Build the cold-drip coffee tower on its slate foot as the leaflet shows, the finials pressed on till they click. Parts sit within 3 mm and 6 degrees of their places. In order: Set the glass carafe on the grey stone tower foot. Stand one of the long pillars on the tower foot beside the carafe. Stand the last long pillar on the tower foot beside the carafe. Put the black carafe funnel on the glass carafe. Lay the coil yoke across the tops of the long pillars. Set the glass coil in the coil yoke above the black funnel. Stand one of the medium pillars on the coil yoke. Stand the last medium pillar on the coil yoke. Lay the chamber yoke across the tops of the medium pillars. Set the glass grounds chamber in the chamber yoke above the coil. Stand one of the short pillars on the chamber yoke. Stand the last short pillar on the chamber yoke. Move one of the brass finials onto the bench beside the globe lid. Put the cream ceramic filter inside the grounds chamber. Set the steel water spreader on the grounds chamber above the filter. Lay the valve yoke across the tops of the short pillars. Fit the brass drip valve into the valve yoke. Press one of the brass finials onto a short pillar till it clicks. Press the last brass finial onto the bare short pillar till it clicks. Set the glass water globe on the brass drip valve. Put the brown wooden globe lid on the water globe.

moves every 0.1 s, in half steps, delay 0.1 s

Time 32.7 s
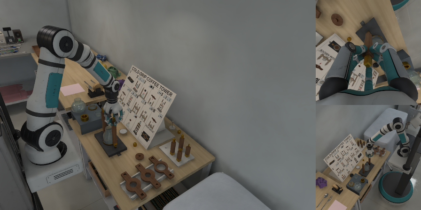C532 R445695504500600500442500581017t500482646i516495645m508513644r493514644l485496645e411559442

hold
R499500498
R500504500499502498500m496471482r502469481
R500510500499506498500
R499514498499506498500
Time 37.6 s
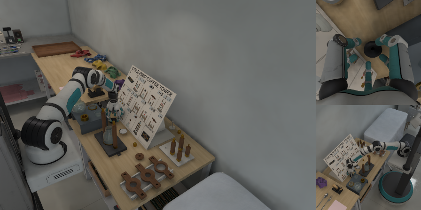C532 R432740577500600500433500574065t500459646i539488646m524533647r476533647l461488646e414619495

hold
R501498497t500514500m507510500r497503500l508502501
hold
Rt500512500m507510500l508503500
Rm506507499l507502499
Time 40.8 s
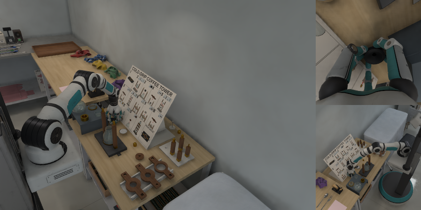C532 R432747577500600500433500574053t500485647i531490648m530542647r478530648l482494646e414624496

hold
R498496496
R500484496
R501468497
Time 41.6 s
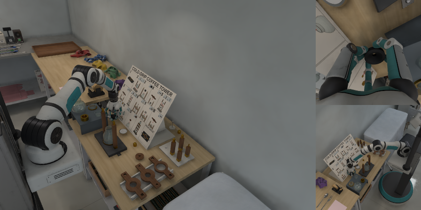C532 R433736575500600500433500574053t500485646i530490647m531541647r478530648l482494647e414614493

R530412433500524500500
R533422423500526500500
R529428416498528501500
R524426414498530501500
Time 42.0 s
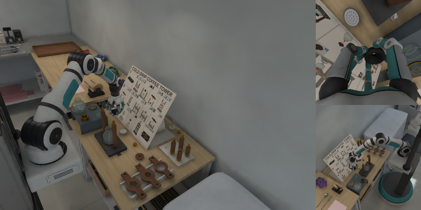C532 R439718563501600501445500584053t500485646i530490647m531541647r478530648l482494647e416594483

R517426412500530500500
R508426412500530500500
R496428413498528501500
R487430412498528501500
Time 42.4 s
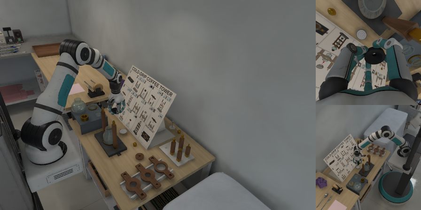C532 R443702544501600501465499594053t500485646i530490647m531541647r478530648l482494647e415576468

R476440408498528501500
R469460407498528501500
R473514420498520501500
R480566443
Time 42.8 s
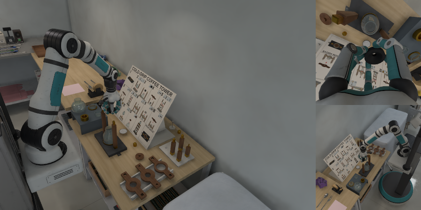C532 R439690525500600501485499599053t500485646i530490647m531541647r478530648l482494647e410563451

R489592468498502501500
R494588485
R497566493
R500540496
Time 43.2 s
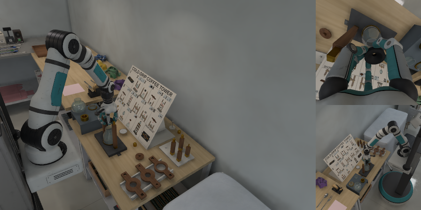C532 R436707517500600500489500599053t500485646i530490647m531541647r478530648l482494647e412566456

R501516497
hold
hold
R499502494505500502500
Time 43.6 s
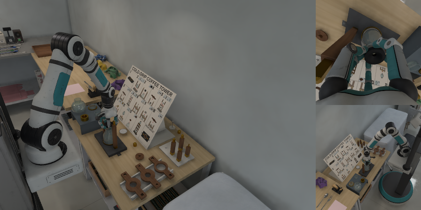C532 R436713517500600500489500599053t500485646i530490647m531541647r478530648l482494647e414569459

R501508491508500503500
R501514491508500503500
R502518495
R500518496503500501500
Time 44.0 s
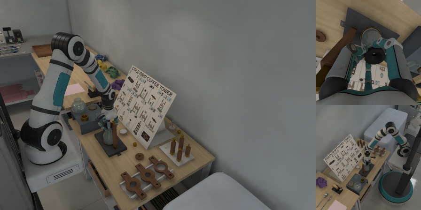C532 R436714516498600504489496599053t500485646i530490647m531541647r478530648l482494647e415569459

R499516498
hold
hold
Rt500498501i499501500r501498499
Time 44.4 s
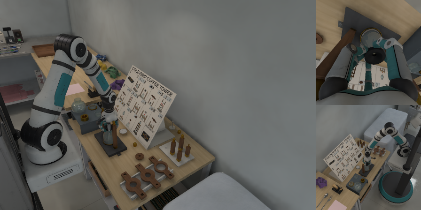C532 R436718516498600505489495599053t500485646i530490647m531541647r478530648l482494647e416570461

Rt500497502
Rt500496499i504499499m505507500r498503499l497499500
Rt500496499m505507500
Rt500496499i504500499r499505500l496500500
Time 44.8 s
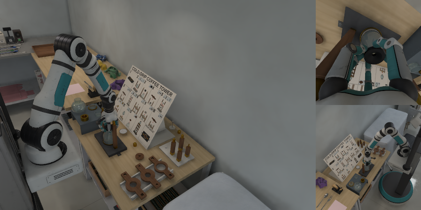C532 R436718516498600505489495599055t500482647i531489647m531541647r477530648l482494647e416570461

Rt500494500i505499500m504506500r498505500l497499500
Ri506498501m502503500r497504500l497499500
Rt500498501
hold
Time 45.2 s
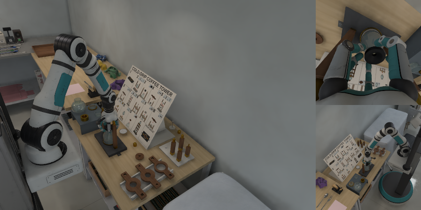C532 R436718516498600505489495599069t500476646i536488646m536549647r475535647l478493646e416570461

Ri501500500
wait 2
R499490498m500500499
R499476498
R498452496
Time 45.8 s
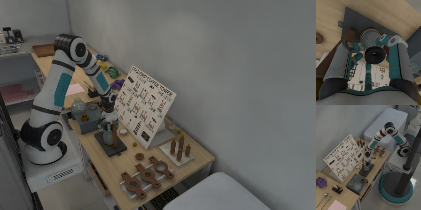C532 R436717516498600505489495599071t500476647i539488647m536549647r474536647l477492647e416570461

R500432496
R501424497
R499428498
R499446498
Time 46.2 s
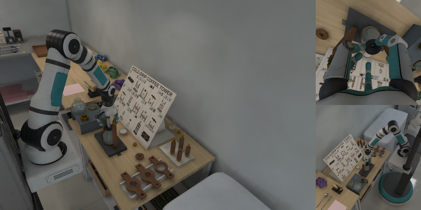C532 R436705516498600505489495599071t500476647i539488647m536549646r474536647l477492647e412564452

R499466498
R502482499
hold
hold
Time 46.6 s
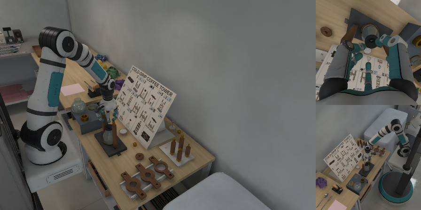C532 R436697516498600505489495599071t500476647i539488647m536549646r474536647l477492647e410561447

hold
R498488496t500488500i496501500m485480500r505493499l488496500
R500472496t500484500i499500500m487483500r503496499l485495500
R503448488t500483500i503499500m491489500r500500499l483495500
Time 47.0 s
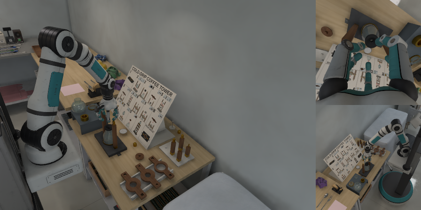C532 R436695516498600505489495599066t500471647i537488647m531542647r476534647l473491647e410561447

R510432476t500486500i508497500m500501500r496505500l486495500
R524438453t500488500i510497500m504506500r494508500l488496500
R537458428500498500500t500488500i511496500m506509500r493509500l488496500
R544494414497494499500t500489500i511496500m507509500r493510500l488496500
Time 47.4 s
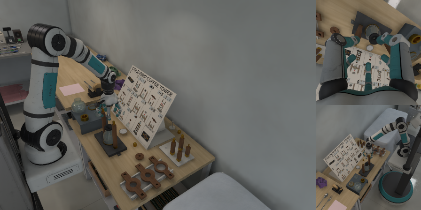C532 R440683509498600505489494599078t500452647i545485647m528538647r473538646l456485647e407556437

R545524411497490499500t500489500i512496500m507510500r493510500l488496500
R544542414497490499500t500489500i512496500m507510500r493510500l488496500
R544544414499490498500t500488500i512496500m507510500r493510500l489496500
R544546414498490496500t500488500i512497500m507510500r493510500l489496500
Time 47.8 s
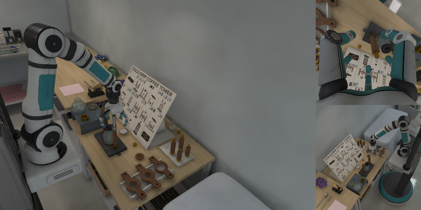C532 R450689491498600504482496598106t500439647i558481647m536549647r464549647l442481647e408555430

R544546414497490497500
R544546414497490497500
R544546414497490499500
R544546414497490499500l499500500
